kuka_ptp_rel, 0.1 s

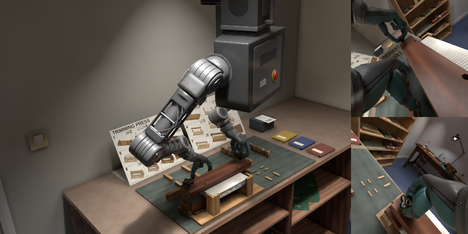R joints 44 40 -106 123 72 -78 -98, 91 -118 171, -2 2 -100, -100 -8 2, 33, tips 16 23 124, 25 70 125, 6 70 125, -10 43 56. L joints 28 45 -87 110 62 -42 -50, 205 54 106, -1 0 -100, 32 95 0, 87, tips 15 4 124, 23 -97 126, 6 -98 125, -10 -40 66. Torso joints 756. Base. Camera -661 1316 1059, 57 -72 -39, -80 -60 -6

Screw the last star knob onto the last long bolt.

R: PTP_REL {A1 -1.31, A2 2.49, A3 1.30, A4 0.81, A5 -0.41, A6 3.31, A7 3.32}
R: GRIP(17.9)
L: PTP_REL {A1 0.02, A2 0.07, A3 0.00, A4 0.03, A5 0.04, A6 -0.01, A7 -0.04}
L: GRIP(86.4)
